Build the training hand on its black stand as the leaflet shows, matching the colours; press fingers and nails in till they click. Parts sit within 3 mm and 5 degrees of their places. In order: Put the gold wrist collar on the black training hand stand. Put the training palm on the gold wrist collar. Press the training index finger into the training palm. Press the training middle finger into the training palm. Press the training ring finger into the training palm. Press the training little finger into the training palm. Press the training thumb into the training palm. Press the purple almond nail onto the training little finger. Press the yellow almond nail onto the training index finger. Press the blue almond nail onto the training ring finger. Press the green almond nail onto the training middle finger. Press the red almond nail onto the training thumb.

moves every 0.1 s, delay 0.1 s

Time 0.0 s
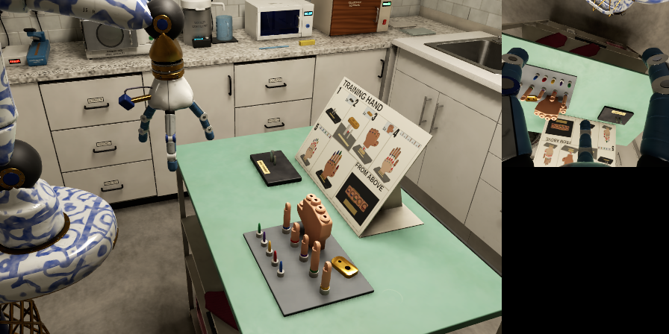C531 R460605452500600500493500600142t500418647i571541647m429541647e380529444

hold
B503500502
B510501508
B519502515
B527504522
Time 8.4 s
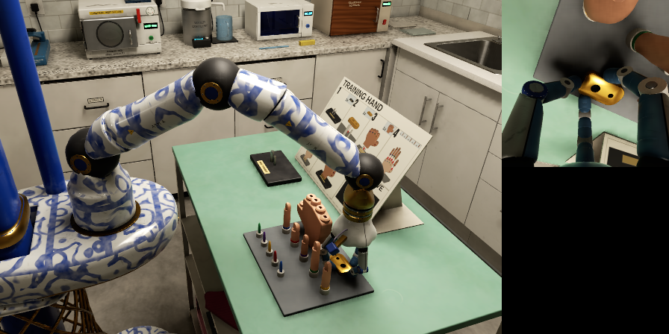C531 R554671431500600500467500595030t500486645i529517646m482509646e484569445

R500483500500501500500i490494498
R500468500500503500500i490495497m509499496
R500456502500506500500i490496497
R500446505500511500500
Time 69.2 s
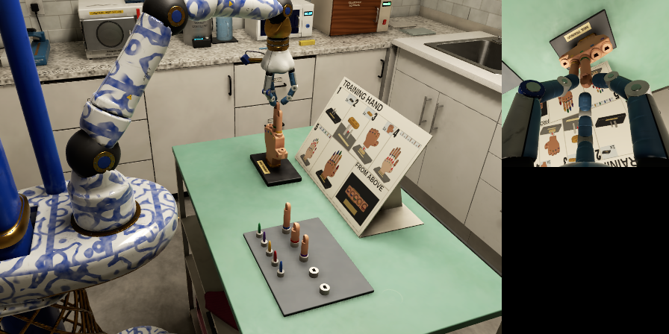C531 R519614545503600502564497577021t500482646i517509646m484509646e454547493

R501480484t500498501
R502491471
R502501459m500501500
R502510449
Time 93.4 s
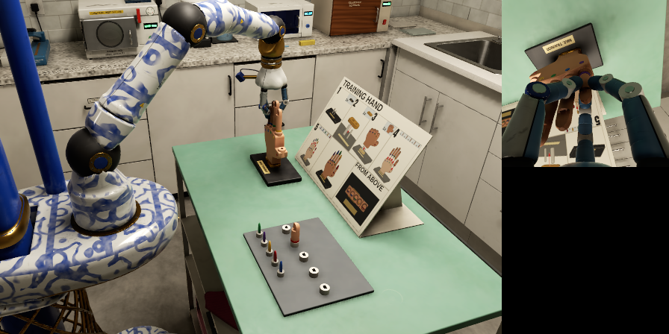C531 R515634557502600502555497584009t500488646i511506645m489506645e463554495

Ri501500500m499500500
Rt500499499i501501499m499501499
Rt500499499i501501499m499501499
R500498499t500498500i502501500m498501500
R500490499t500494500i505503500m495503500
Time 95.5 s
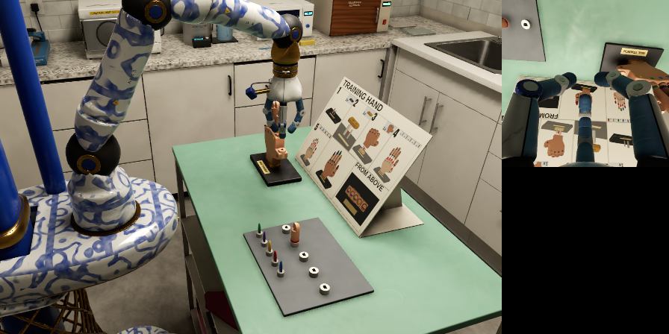C531 R521623503501600502509498600027t500478647i519511647m481511647e451538466

R507520440499481500500
R507520440499484500500
R507521442499487500500
R507525445499490500500
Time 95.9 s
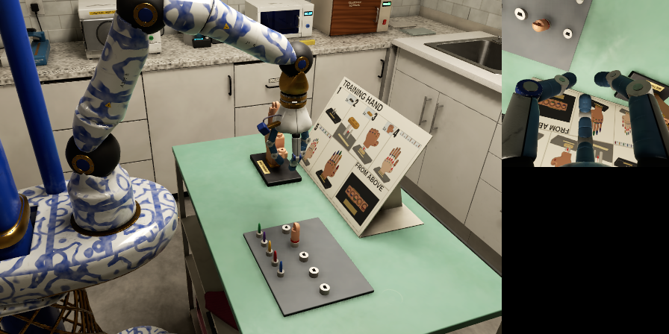C531 R524632478500600501481499598027t500478647i519511647m481511647e451537458

R506529450499492500500
R505531461499495500500
R503531474499498500500
R501526487
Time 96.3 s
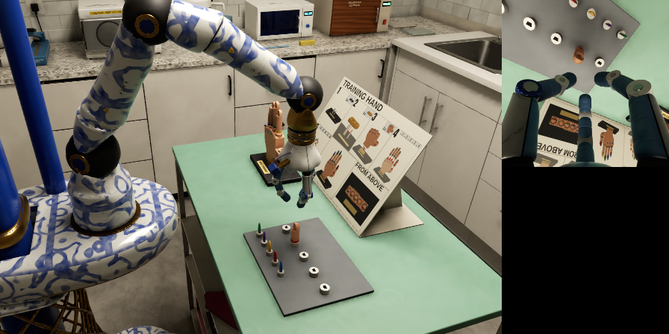C531 R526644457500600501469499595027t500478647i519511647m481511647e456541450

R500519496
R500510500
hold
R500500500
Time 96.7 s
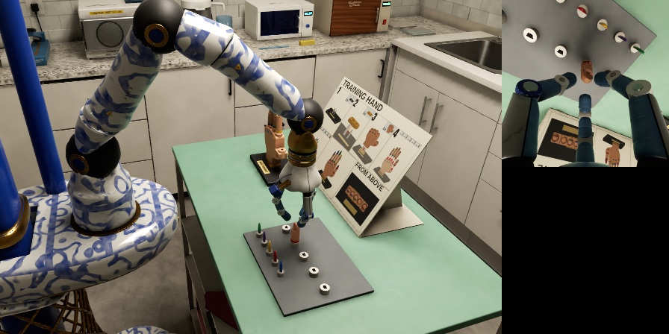C531 R527652453500600500469500595027t500478647i519511647m481511647e460543449

hold
R500501500
R499505501
R498510502
R499518501
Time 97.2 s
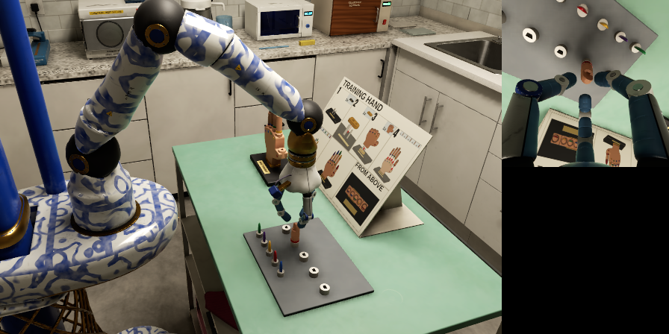C531 R527653453500600500469500595027t500478647i519511647m481511647e460543449

R500523500
R500519500
R500511500
hold
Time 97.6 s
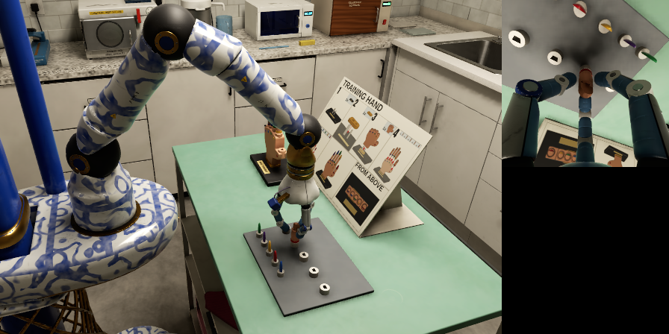C531 R526662454500600500469500595027t500478647i519511647m481511647e465547448

R500501500
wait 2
Rt500505500i495498500m505498500
hold
Rt500505500i495498500m505497500
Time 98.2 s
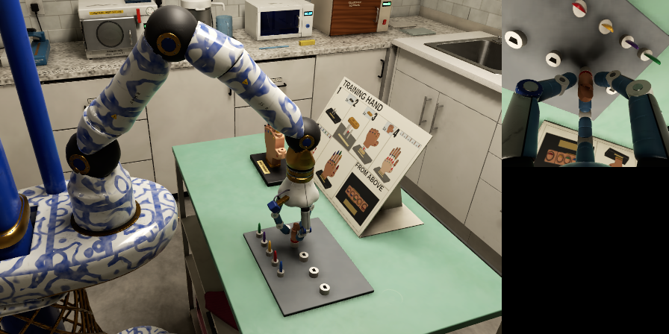C531 R526663454500600500469500595023t500481647i517510647m483510647e465547448

Rt500505500i495497500m505497500
Rt500503500i495497500m503498500
Rt500502499i496498498m504498498
Rt500505497i492495495m508495495
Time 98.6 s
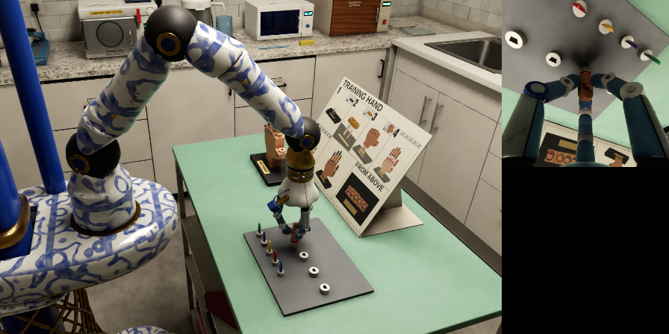C531 R526662454500600500469500595016t500484647i514508648m486508648e465547448

Rt500508496i490494494m511494494
Rt500506497i493496496m508496496
hold
R500497500
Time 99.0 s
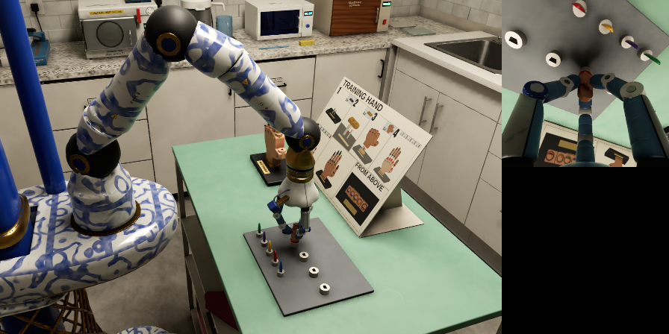C531 R526663454500600500469500595015t500485646i514508647m487508647e465547448

R500491500i492496496
R500484502
R499476505
R499471514t500506497i492495495m508495495
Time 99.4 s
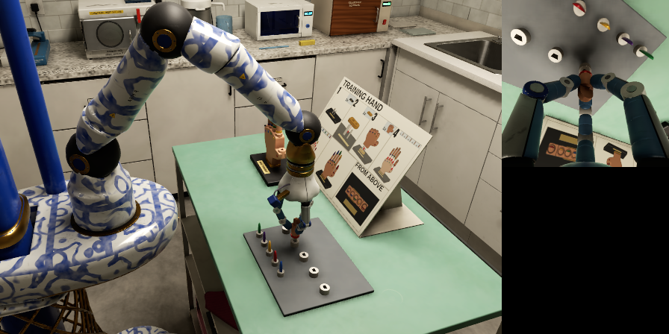C531 R526656455500600500469500595015t500485646i514508647m487508647e461544449

R499469529t500507497i491495495m509494495
R498472544t500508496i490494494m510494494
R497476556i489494494
R497480562
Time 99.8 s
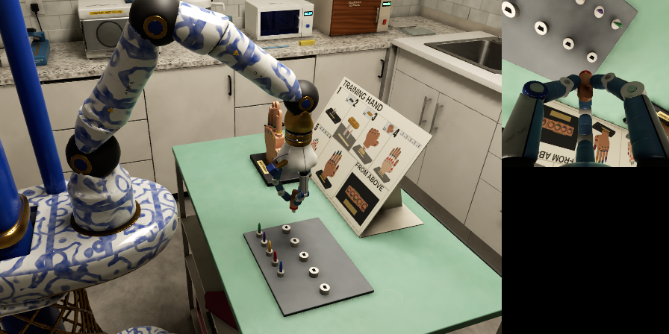C531 R526645472500600500469500595014t500485646i513508646m487507646e457541456

R498482565500501501500
R497484566
R497485565501501500500
R497485564
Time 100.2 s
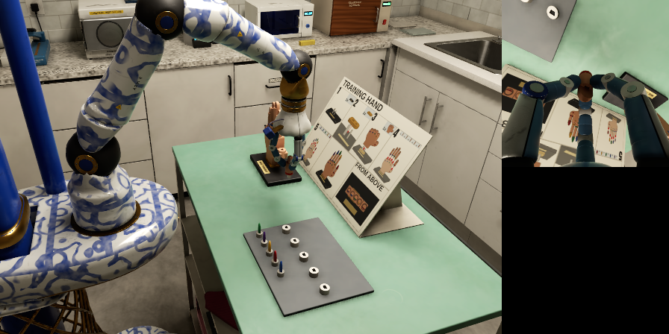C531 R525637499500600499470501595014t500485646i513508646m487507646e458542466

R497485564501501500500
R497488559
R498492550
R499498538
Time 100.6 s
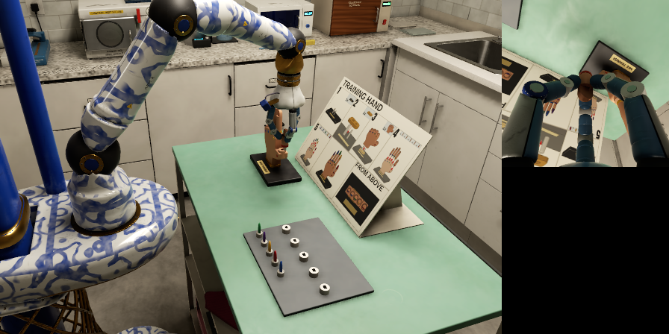C531 R524633521500600500471500596014t500485646i513508646m487507646e461545474

R499503526
R499508514
R500513505
R500512500
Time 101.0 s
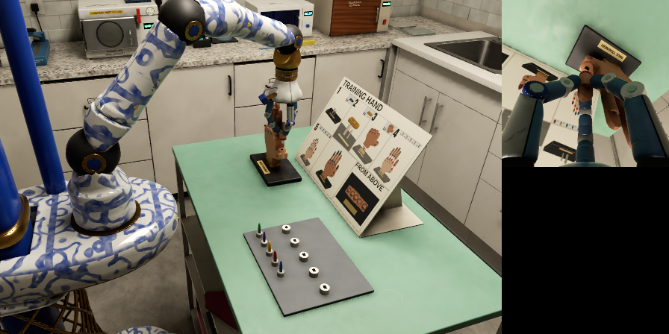C531 R523635531500600500471500596014t500485646i513508646m487507646e464549480

R500507499
hold
hold
hold
R500502502500501500500
